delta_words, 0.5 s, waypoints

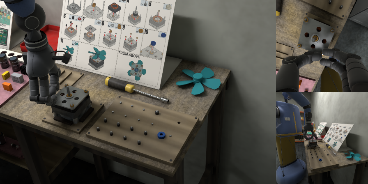R -308 704 894, -1 100 -1, -19 -1 -98, 0, tips 0 -11 159, 15 9 160, -15 4 157. Camera 766, -5 62 79, 100 7 0

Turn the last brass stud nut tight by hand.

R up 1 away 3 cw 38t500505497i500498498m500501501
